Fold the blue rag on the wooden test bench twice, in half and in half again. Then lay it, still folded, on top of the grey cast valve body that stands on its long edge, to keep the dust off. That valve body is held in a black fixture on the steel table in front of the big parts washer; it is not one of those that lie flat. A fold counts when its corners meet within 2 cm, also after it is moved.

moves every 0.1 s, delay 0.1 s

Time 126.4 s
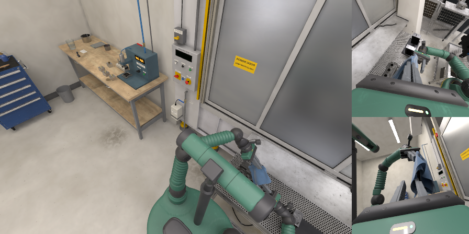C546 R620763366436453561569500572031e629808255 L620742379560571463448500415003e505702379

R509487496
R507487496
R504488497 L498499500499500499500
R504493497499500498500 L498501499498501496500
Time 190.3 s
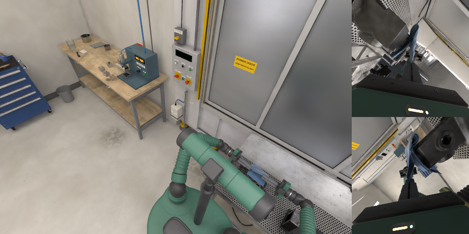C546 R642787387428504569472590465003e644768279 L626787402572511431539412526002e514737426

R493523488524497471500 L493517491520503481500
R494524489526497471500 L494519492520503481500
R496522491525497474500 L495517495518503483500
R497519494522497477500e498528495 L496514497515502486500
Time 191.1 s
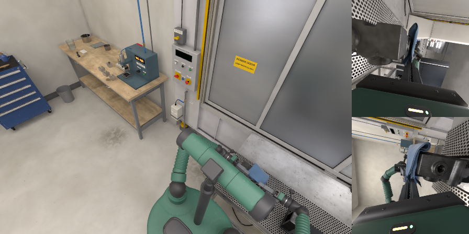C546 R639802382428508569533591524003e643784272 L624798396572512432503401486002e512745431

R499500499
hold
R499499499499500501500
R498497500496500504500 L496498503
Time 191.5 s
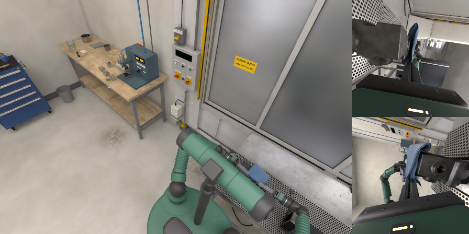C546 R639802381428509569535591525003e643785272 L624799396572512432503401486002e512745431

R497495501494500506500 L494498503
R495495503 L492498505
R493497505 L491498506
R492499506 L490499507
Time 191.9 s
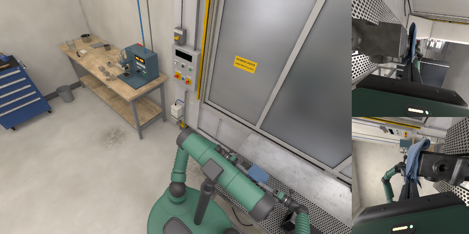C546 R638801383428509568530593520003e643783272 L623798397572512432503401486002e510745432

R493499505 L490499507
R494499505 L491499506
R495499504 L493498505
L495498503
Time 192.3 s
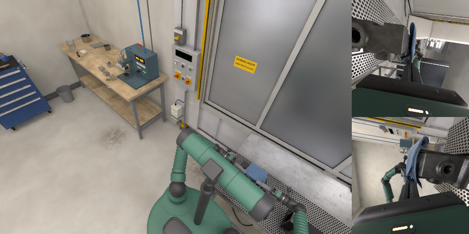C546 R635801385428509568530593520003e643783273 L620798399572512432503401486002e508744432

hold
hold
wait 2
R501499497 L500499500501500499500
R503498496 L502499498502500498500
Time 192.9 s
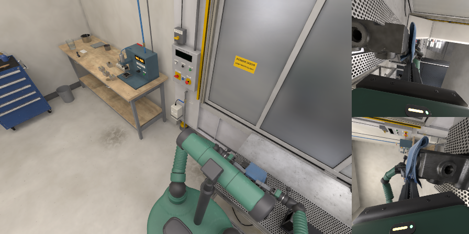C546 R635801385428509568530593520003e643783273 L619798399572512432503401486002e508744432

R505498494 L503500496504500497500
R505499494 L503500496505500495500
R505500494 L504501496507501494500
R504500495 L503503498508501492500
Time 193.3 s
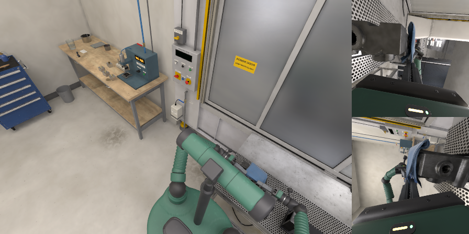C546 R637801384428509568530593520003e643783272 L621799397572512432499402481002e508745432

R503500496 L502503499509501492500
R501500497 L501503500508501492500
L499502501505501495500
hold
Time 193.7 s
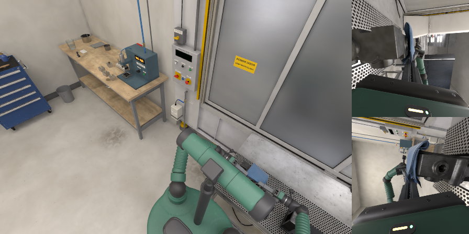C546 R639801382428509568530593520003e643783272 L623800396572512432488405470002e509748433

hold
L498498502501500500500
hold
R499499500499500501500
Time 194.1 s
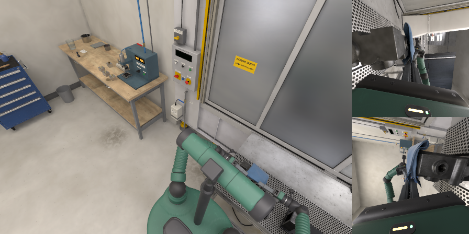C546 R639801382428509568530593520003e643783272 L623801396572512432486406469002e509748433

R497498502498500502500 L496497503497499503500
R494496504497501503500 L493494506494498506500
R491495506495501505500 L491494508493498508500
R490495507493501506500 L490495509493499507500
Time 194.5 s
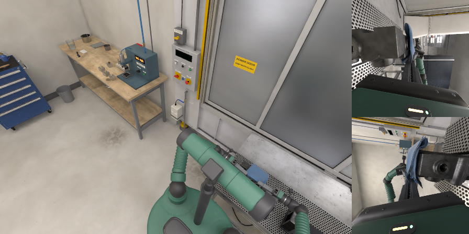C546 R637801383428509569527595517003e643782272 L621799398572512432492404474002e508747433

R491496507493501507500 L490496509494499505500
R492495507492501509500 L491495509495499505500
R497488504485501515500 L496489505489498511500
R502482501479502520500 L501483501483497517500
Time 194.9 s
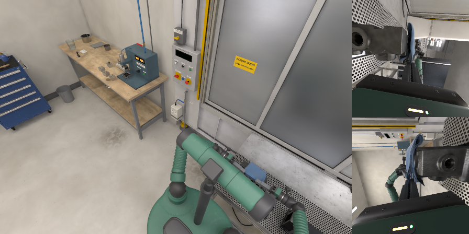C546 R634799386428508569516598505003e644780273 L618798401572512432501401484002e506744432

R506482498480502519500 L504483497483497517500
R508486497486502514500e501490505 L504486495487498513500
R507493497495501506500e501500503 L502493493494499506500
R504502496504500497500 L500500492501500498500
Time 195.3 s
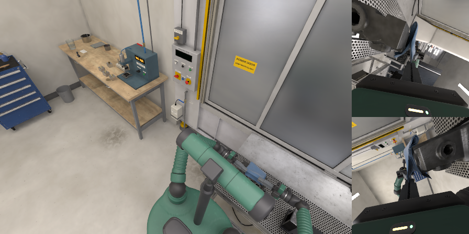C546 R637793386428509568495598481003e644771275 L620792399572513432522403505002e509739429

R501511495514498486500 L497508493512502488500
R499516496521497479500 L496514495520504480500
R498516497522497479500 L496518498523504477500
R498513498518498482500 L497516500522503479500e498517509
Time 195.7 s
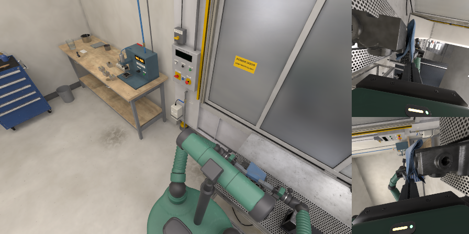C546 R638798384427508568515599504003e644777274 L620797396572512432503401486002e508742431

R498507499510499489500 L498509500514502487500e500508504
L497503500506501495500
hold
R499498499
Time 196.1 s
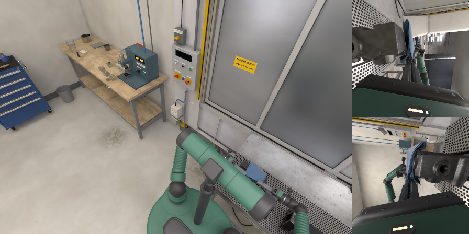C546 R637801384428509568527595517003e644782273 L620800396572512432488405470002e507746433

hold
R499499499500500499500 L499499501501500499500
R499500498502500498500 L500500501503501497500
R500501497504500496500 L501502500505501494500
R500501497505499495500 L501503500506501493500
R500501497505499495500 L500503500507501494500
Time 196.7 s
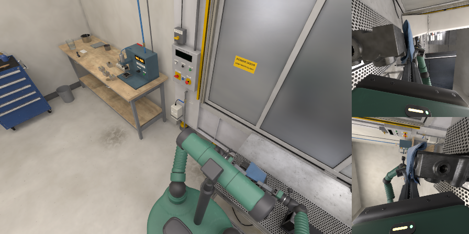C546 R637802384428509569530593520003e643783273 L620801397572512432484407466002e508748433

L499501500505501496500
R499499498
hold
hold
